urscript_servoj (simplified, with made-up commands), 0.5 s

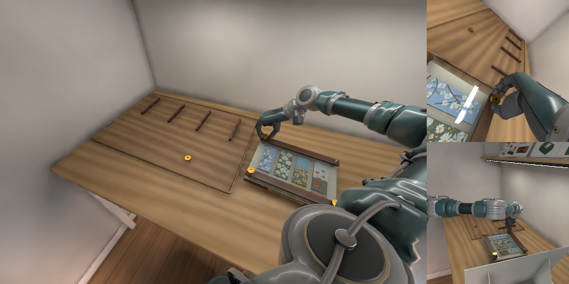R joints 75 104 -92 90 123 -48 -53, 383 -540 67, -1 1 -100, 91 42 -1, 17, tips 13 30 124, 25 61 125, 6 62 125, -10 43 56, -22 42 51. Torso joints 637. Base. Head -38 46. Camera 115 -56 560, 55 -42 -72, -61 -79 0
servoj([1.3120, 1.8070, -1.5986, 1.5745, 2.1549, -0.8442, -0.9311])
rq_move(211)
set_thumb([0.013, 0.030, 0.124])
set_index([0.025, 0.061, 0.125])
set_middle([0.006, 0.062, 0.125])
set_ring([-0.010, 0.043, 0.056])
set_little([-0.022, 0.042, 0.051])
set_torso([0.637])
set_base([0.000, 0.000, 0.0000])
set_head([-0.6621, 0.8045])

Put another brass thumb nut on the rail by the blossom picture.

servoj([1.2470, 1.9090, -1.5711, 1.8706, 1.3751, -0.6218, 0.3410])
rq_move(251)
set_thumb([0.017, 0.044, 0.120])
set_index([0.022, 0.055, 0.123])
set_middle([0.006, 0.054, 0.122])
set_ring([-0.010, 0.044, 0.055])
set_torso([0.634])
set_base([0.000, 0.000, -0.0005])
